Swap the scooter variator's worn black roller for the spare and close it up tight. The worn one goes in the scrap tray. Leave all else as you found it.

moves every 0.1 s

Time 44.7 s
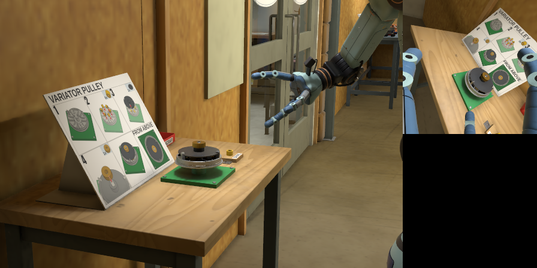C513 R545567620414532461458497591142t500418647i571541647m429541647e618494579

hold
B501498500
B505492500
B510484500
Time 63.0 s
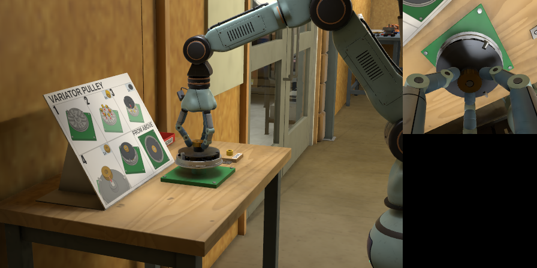C513 R498595628500600500600500507034t500475646i522512647m479512647e580508613

R500500500500477500500t500514496i487492494m512493494
R500500500500456500500i486492494
R500500500500446500500
R501500500500445500500t500513495i486490493m514492493
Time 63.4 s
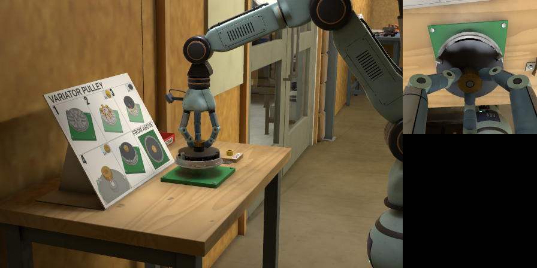C513 R498596628500600500576500565031t500477647i520512646m480512646e580508613

R501500500500444499500t500515494i484489492m516491492
R501500500500443499500t500516493i482488490m517490491
R501500500500444500500
R501499500500444500500
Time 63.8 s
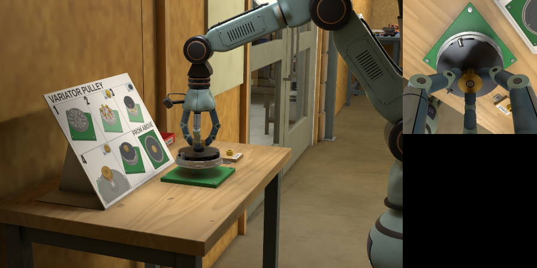C513 R498595628500600500503500600030t500478646i520512646m480512646e580508613

R501499500500445499500
R500500500500443499500
R501500500500445500500
R501499500500444500500
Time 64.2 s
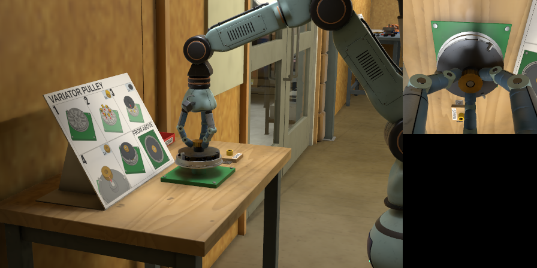C513 R498595628500600500428500569030t500478646i520512646m480512646e580508613

R500499500500444500500
R500500500500444500500
R501500500500444500500
R500499500500444499500
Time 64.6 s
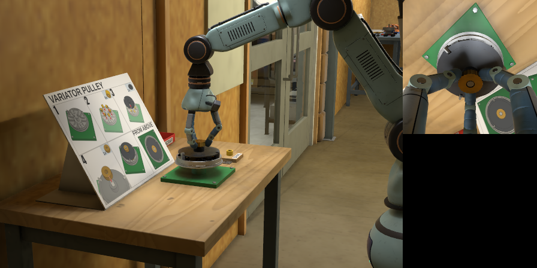C513 R499595628500600500400500493030t500478646i520512646m480512646e580508613

R500499500501444499500
R500500500500444500500
R500500500500444500500
R500499500500445500500
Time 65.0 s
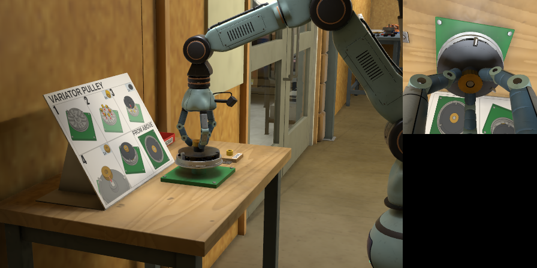C513 R498595628500600500438500421030t500478646i520512646m480512646e580508613

R500499500500445500500
R501500500500444500500
R501500500500444500500
R500499500500445500500
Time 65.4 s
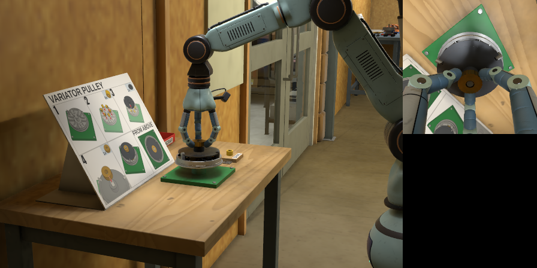C513 R498595629500600500506500400030t500478646i519512646m480512646e580508613

R500499500500443500500
R501500500500445500500
R501500500500453500500
R501499500500463499500t500511496i487490494m514492494
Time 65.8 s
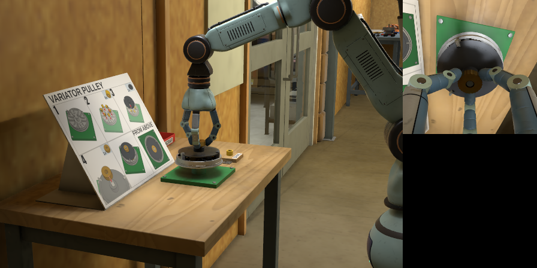C513 R498595629500600500579500439030t500478646i519512646m480512646e580508613

R501499500500473499500t500504498i496497498m505497498
R500500500500486500500t500499500i501501500m499501500
R500500500500514501500t500498500i503502500m498502500
R500500500500541500500t500496500i504502500m496503500
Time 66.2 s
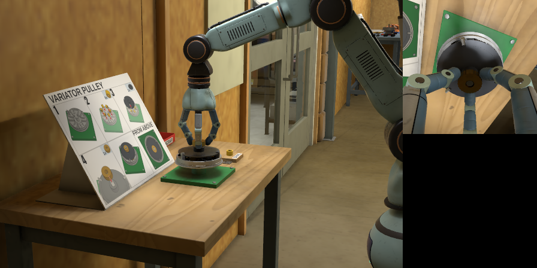C513 R498595628500600500579500439035t500475647i522513646m478513646e580508613

R501500500500554500500t500493500i505503500m495503500
R500500500500556500500i504502500m497502500
R500500500500555500500t500497499
R500500500500556500500
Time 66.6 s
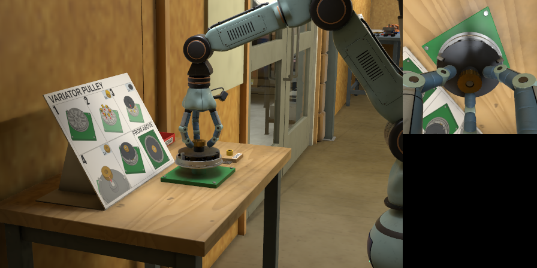C513 R498595628500600500508500400045t500469646i526516646m474515646e580508613

R500500500500555500500t500501500
R500500500500556500500
R500500500500556500500
R500500500500555500500
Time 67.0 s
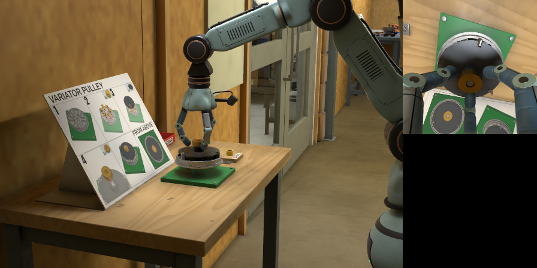C513 R498595628500600500432500427045t500470647i526516646m474516646e580508613

R500500500500556500500
R500500500500556500500
R500500500500557500500
R500500500500555501500
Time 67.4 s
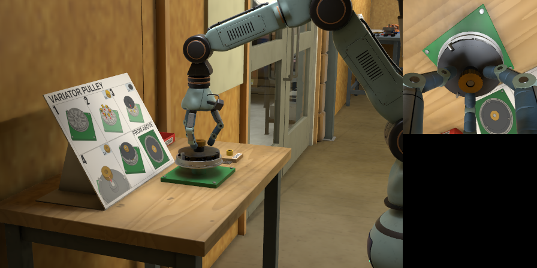C513 R498595628500600500400500503045t500470647i526516646m474516646e580508613

R500500500500556501500
R500500500500555500500
R500500500500556500500
R500500500500555500500
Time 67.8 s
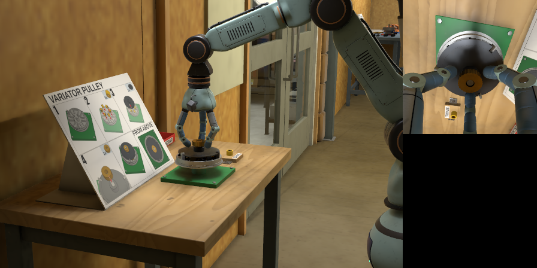C513 R498595628500600500435500576045t500470647i526516646m474516646e580508613

R500500500500556500500
R500500500500556501500
R500500500500556501500
R500500500500556500500
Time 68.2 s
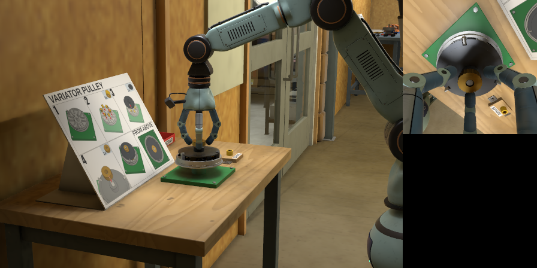C513 R498595628500600500512500599045t500470647i526516646m474516646e580508613

R500500500500556500500
R500500500500556500500
R500500500500556500500
R500500500500554500500
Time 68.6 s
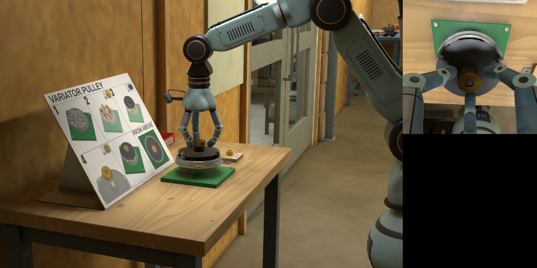C513 R498595628500600500581500558045t500470647i526516646m474516646e580508613

R500500500501547501500
R500500500501538500500t500505500i497498500m503497500
R500500499500527500500
R500500500500517500500t500505500i497498500m503498500
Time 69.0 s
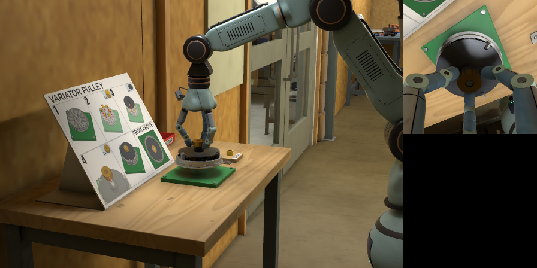C513 R498595628500600500599500511038t500474647i524514646m476513646e580508613

R500500500500509500500t500505500i497498500m504498500
Rt500501500i497498501
Rt500500499i497498500m504498500
Ri496498500m499500500
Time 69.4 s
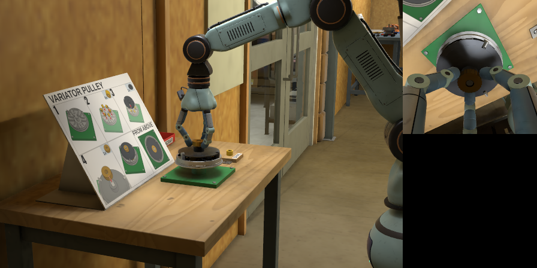C513 R498595628500600500600500506034t500474647i521512647m479512647e580508613

R500500500500496500500t500506498i496497498m504498498
R500500500500476500500t500512496i489494495m511494495
R500500500500456500500t500513496i487492494m514492494
R501500500500447500500t500512496i487491494m514492494
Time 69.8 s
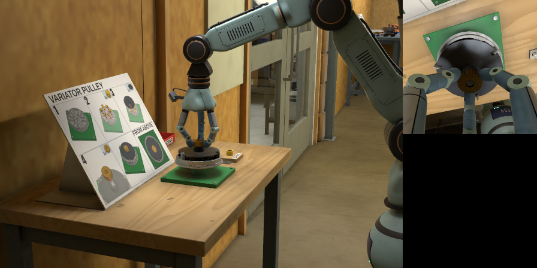C513 R498595628500600500588500548031t500477646i520513646m480511646e580508613

R501499500500444500500t500513495i486489493m516492493
R501499501500444500500t500515494i484488491m517491492
R500500501500444499500t500516493i483488490m518491491
R500500500500444499500
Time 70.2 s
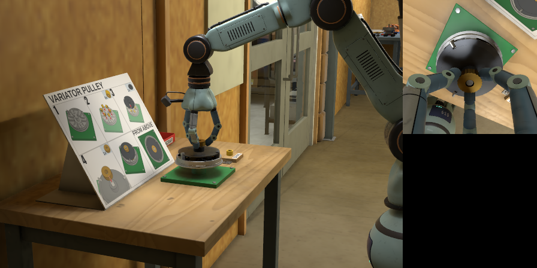C513 R498595628500600500523500597030t500476646i520512646m481511646e580508613

R500499500500444500500
R500499500500444500500
R500499500500445500500
R500499500500444499500
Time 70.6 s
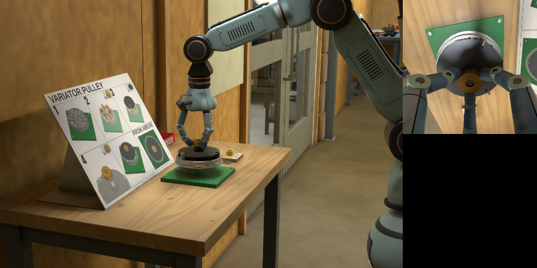C513 R498595628500600500444500583030t500477646i520512646m481511646e580508613

R500499500500444499500
R500500500500443500500
R500499500500445500500
R500499500500445500500
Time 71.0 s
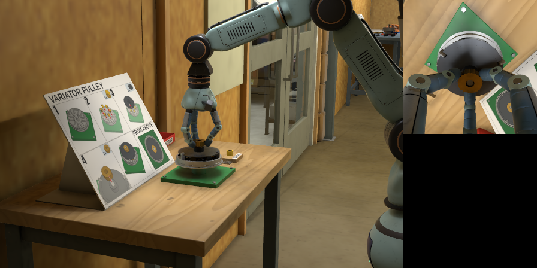C513 R498595629500600500401500514030t500477646i520512646m481512646e580508613

R500500500500444499500
R501499500500444500500
R500499500500444500500
R500499500500444500500i483487491m517489491
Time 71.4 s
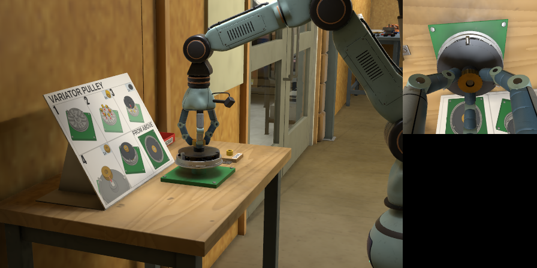C513 R498595628500600500424500435030t500477646i520513646m481512646e580508613

R501499500500444499500
R501499500500445500500
R501499500500445500500
R501499500500444500500
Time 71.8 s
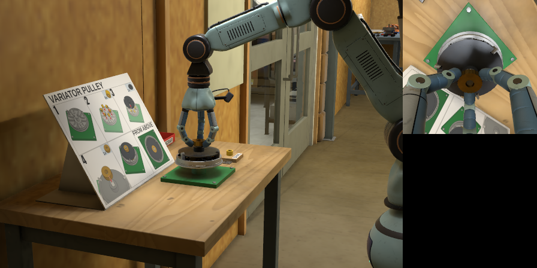C513 R498595628500600500497500400030t500477646i520512646m480511646e580508613

R500500500501444500500
R501499500500445500500
R501499500500446500500
R501500500500452500500i484486491m519491491
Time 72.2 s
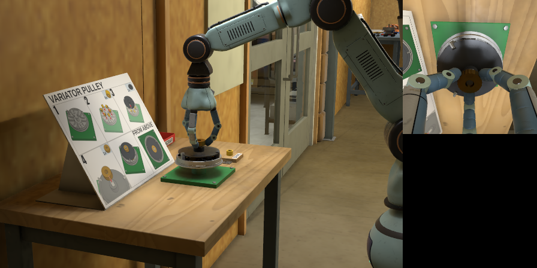C513 R498595628500600500570500428030t500477646i519512646m480511646e580508613

R501499500500462500500t500511495i488489493m514493493
R500500500500473500500t500504499i496496498m505498498
R500500501500486500500t500499500i501501500m499500500
R500499501500513500500t500497500i502502500m497501500
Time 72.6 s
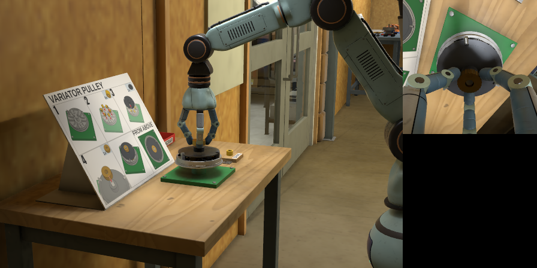C513 R498595628500600500588500452034t500475647i521513646m478512646e580508613

R500500500500538500500t500496500i504502500m496502500
R500500500500549500500t500495500i505502500m495503500
R500500500500551500500m497503500
R500500500500551500500
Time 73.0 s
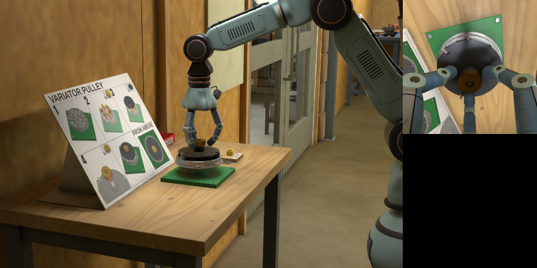C513 R498595628500600500543500410043t500470647i525515646m474514646e580508613

R500500500500552500500
R500499500500552500500
R500499500500553500500
R500500500500552500500
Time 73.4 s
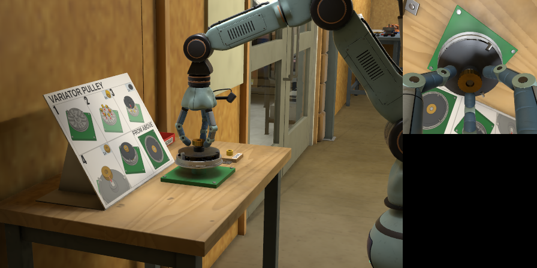C513 R498594628500600500458500409045t500469647i526515646m474515646e580508613

R500500500500552500500
R500500500500553500500
R500500500500552500500
R500500500500552500500
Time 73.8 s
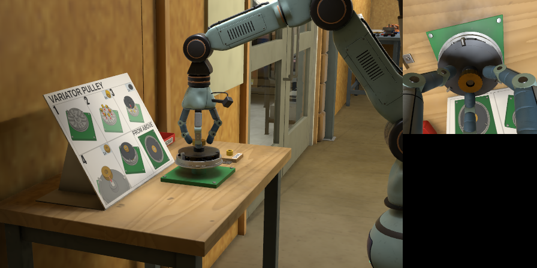C513 R499594628500600500406500465045t500469647i526515646m474515646e580508613

R500499500500552501500
R500499500500551501500
R500500500500551500500
R500500500500552500500
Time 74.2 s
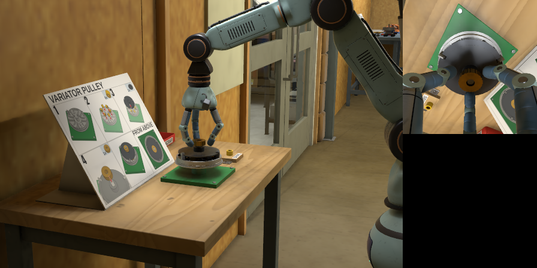C513 R499594628500600500405500532045t500469647i526515646m474515646e580508613

R500500500500552500500
R500500500500553501500
R500500500500553501500
R500499500500551500500
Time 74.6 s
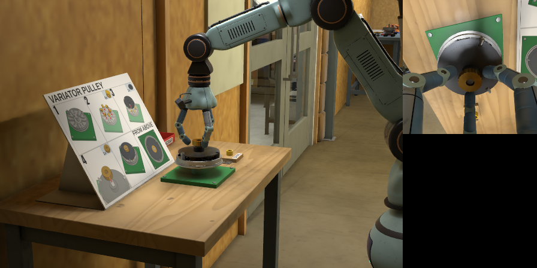C513 R498594628500600500464500593045t500469647i526515646m474515646e580508613

R500500500500551500500
R500500500500552500500
R500499500500552501500
R500499500500552501500
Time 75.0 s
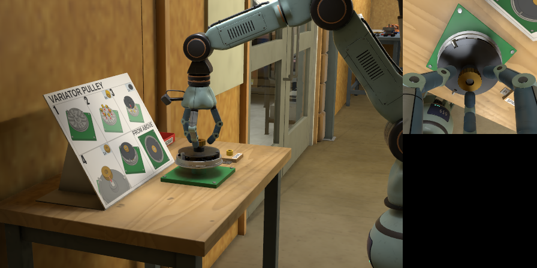C513 R498594628500600500539500592045t500469647i526515646m474515646e580508613

R500500500500550500500
R500500500500545500500
R500500500500538500500t500505500i496498500m504498500
R500500500500527500500
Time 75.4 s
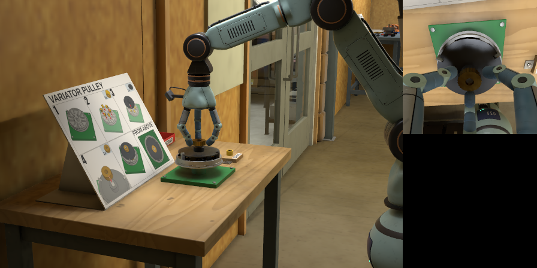C513 R498594628500600500586500552040t500472647i524514646m476514646e580508613

R500500500500517500500t500505500i496498500m504498500
R500500500500508500500t500505500i496498500m504498500
Rt500505500i496498500m504498500
R500500500500500500500t500500499i496497500m504498500
Rt500504498i497498498m503498498
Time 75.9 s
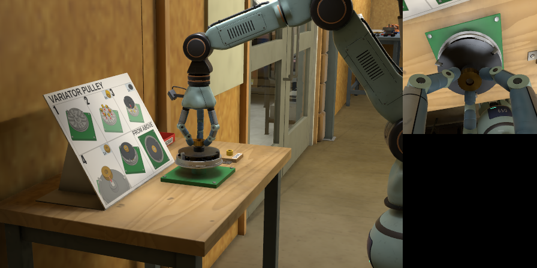C513 R498594628500600500591500542033t500475647i521512647m479512647e580508613

R500500500500496500500t500510496i490494495m510494495
R500500500500478500500t500516494i483490491m517490491
R500500500500459500500t500517493i482489491m518490491
R501499500500451500500
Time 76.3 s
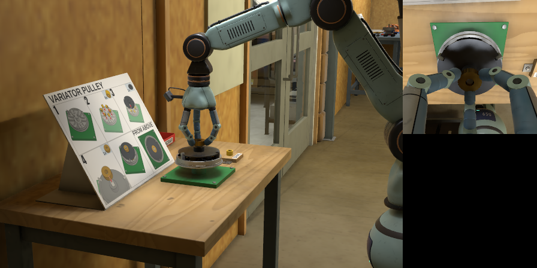C513 R498594628500600500573500568030t500477646i519512646m480511646e580508613

R501499500500448500500i483489491
R500499501500447500500
R500499501500449500500
R501499500500449500500
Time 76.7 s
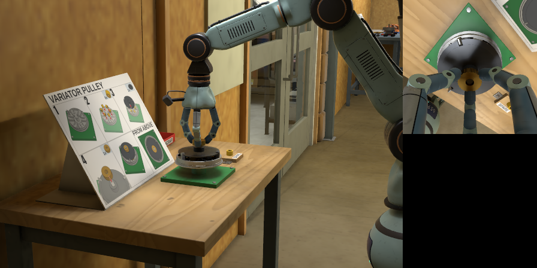C513 R498594628500600500505500600030t500477646i520512646m481512646e580508613

R501499500500448500500
R500500500500447500500
R500499501500447499500
R500499501500448499500
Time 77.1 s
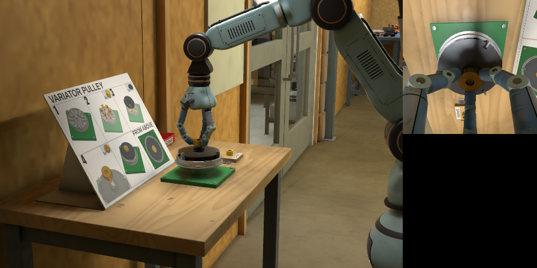C513 R498594628500600500433500574030t500477646i520512646m481512646e580508613

R500500500500449500500
R501499500500448500500
R501499500500448500500
R500500501500448500500
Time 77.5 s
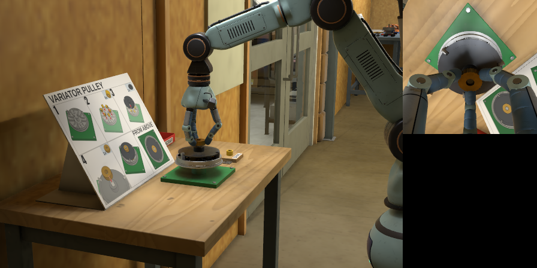C513 R498594628500600500401500516030t500478646i520512646m481512646e580508613

R500499501500448500500
R500499500501448500500
R500499500501448500500
R500499500500449499500
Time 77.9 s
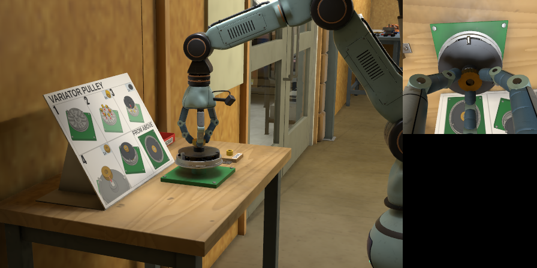C513 R498594628500600500425500434030t500478646i520512646m481512646e580508613

R500500500500449499500
R500499500500448500500
R501499500500447500500
R500500500500448500500
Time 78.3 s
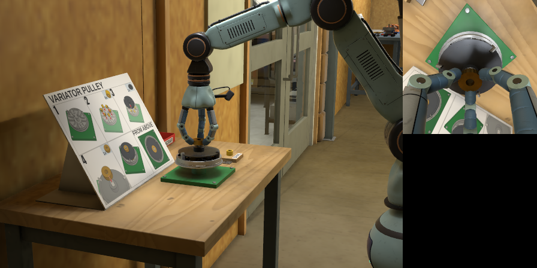C513 R498594628500600500482500402030t500478646i520512646m481512646e580508613

R500500500500448500500t500515494m517488491
R500500500500448500500
R501499500500449500500
R500499500500455500500
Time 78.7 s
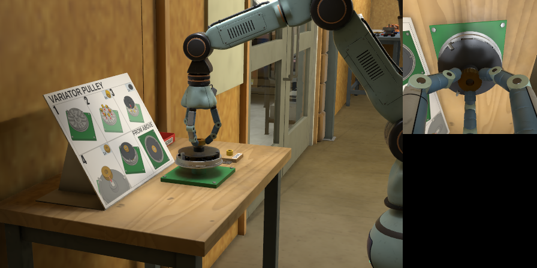C513 R498594628500600500564500423030t500477647i520512646m481512646e580508613

R500499500500463500500
R500498500500473500500
R500496500500483500500
R500497500500491500500
